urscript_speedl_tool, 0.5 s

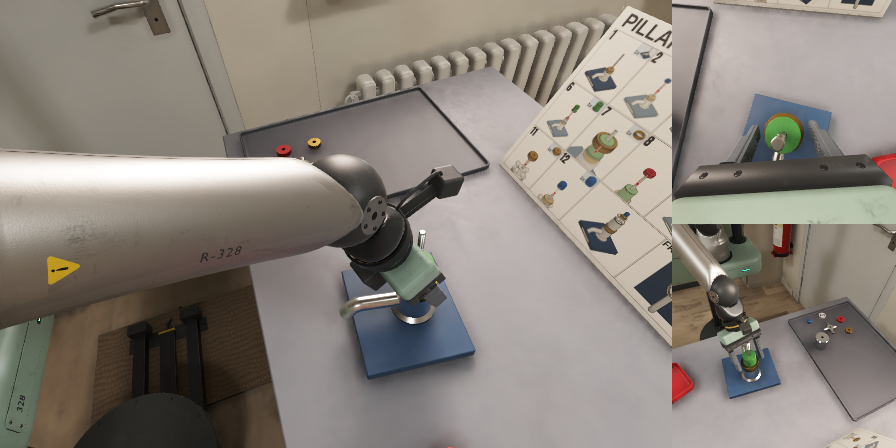R 68 430 268, 38 90 22, 51 0 -86, 69. Base. Camera 530, -7 76 64, 100 9 0

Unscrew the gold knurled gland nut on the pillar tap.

speedl(in_tool([0.000, -0.001, 0.001, -0.57, -0.01, 1.17]), a=5)
rq_move(94)
set_base([0.000, 0.000, 0.000])
